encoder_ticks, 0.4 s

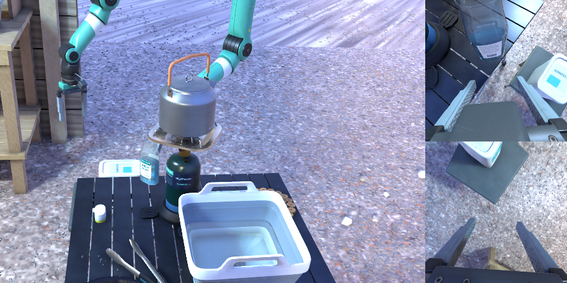R joints 9 44 2 2 -45 91, 382 -252 53, 2 2 -100, 98 -19 2, 80. L joints -1 -6 78 -1 -42 2, 335 200 56, 50 1 -87, 1 -100 0, 80. Torso joints 381. Base. Camera 1346 1171 902, -69 -54 -48, -65 76 8
2145,2551,2070,2065,1534,3085,80,2042,1979,2934,2034,1572,2070,80,381,0,0,2048

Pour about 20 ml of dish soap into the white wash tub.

2145,2551,2072,2065,1534,3086,80,2004,2063,2770,1841,1758,2335,80,381,0,0,2048
